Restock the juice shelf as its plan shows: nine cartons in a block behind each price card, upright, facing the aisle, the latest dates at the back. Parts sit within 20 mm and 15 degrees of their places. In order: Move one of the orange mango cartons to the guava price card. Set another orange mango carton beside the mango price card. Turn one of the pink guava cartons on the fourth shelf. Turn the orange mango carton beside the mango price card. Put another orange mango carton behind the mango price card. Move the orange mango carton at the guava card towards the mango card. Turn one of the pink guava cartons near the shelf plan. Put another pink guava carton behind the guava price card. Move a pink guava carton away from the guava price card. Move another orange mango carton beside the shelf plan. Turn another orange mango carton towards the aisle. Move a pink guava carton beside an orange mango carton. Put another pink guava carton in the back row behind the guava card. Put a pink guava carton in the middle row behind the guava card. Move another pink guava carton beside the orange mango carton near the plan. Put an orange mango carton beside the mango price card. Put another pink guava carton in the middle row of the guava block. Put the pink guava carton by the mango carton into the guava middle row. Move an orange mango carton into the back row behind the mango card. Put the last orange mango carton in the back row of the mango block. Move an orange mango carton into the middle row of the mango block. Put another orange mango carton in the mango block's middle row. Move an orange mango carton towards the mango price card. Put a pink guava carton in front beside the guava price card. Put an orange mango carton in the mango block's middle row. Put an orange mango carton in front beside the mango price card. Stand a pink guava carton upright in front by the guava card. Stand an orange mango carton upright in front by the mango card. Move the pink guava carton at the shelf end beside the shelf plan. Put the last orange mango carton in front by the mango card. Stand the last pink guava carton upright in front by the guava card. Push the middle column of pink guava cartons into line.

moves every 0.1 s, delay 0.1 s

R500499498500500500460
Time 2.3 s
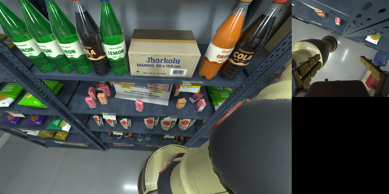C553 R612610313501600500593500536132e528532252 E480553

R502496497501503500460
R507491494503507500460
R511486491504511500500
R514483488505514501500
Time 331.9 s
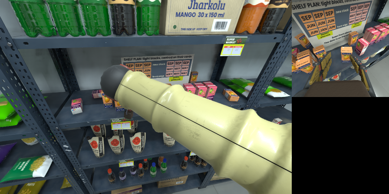C532 R496572364521560577596500473068e553538235 E490532

R511499501500504500500
R520501503500507499500
R520506508500506499500
R515510513
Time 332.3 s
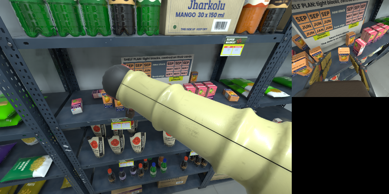C532 R500573365526559576595500468068e553538235 E490532

R510510514501502500500
R507508511
R504504505
hold
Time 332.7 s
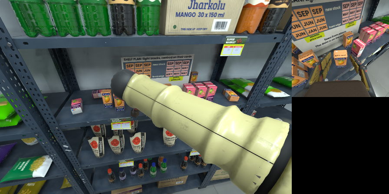C532 R504577370529559576594499465068e550538236 E490532

hold
R501498498500500500460
R501498499500500500460
R501499500500500500460
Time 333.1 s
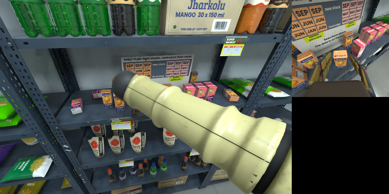C532 R504578371529559576594499465068e550538237 E490532

hold
hold
R502498498500500500460
R502498498500500500460
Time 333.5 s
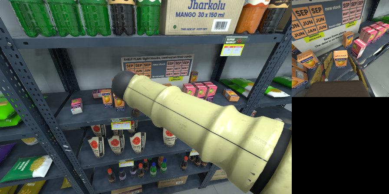C532 R504578371529559576594499465054e550538237 E490532

R501498499500500500460
R501498499500500500490
R501498499500500500490
R501497499500499500490
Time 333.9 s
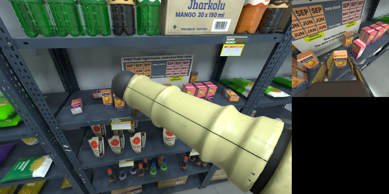C532 R504578371529559575594499465045e550538237 E490532

R501490499
R499482498500498500500
R495483495500496500500
R492488494500495500500
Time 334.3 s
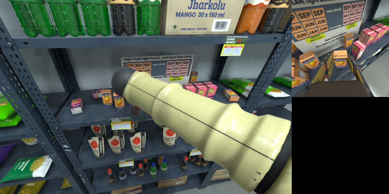C532 R504574370528559576594499467045e550538236 E490532

R495494496501496499500
hold
hold
hold
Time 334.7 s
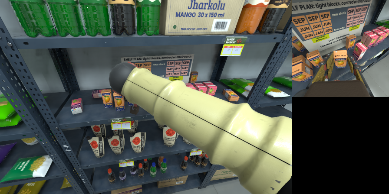C532 R501572369524558577596498472045e551538235 E490532

hold
R490499494500497501500
R477499489500494501500
R466499484500491500500
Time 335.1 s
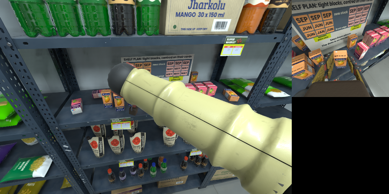C532 R498572368521559578597498474045e551538235 E490532

R460500481499489501500
R457500480499489501500
R455499481499489501500
R453499484499489502500
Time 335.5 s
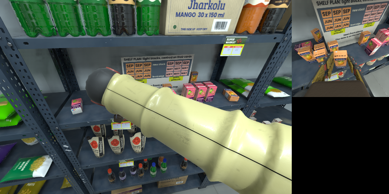C532 R480572360510559580599498489045e553538237 E490532

R452499488500489502500
R455499491500489501500
R459500494500490501500
R468499500501492501500
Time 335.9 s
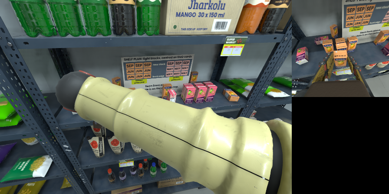C532 R459573355497560580600499505045e550537242 E490532

R475499506501493501500
R483499512501494501500
R489499514501495501500
R495499509
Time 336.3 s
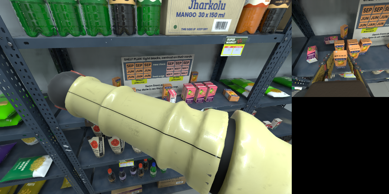C532 R449574359489559580599500514045e544537245 E490532

hold
R502497499501500500500
hold
hold
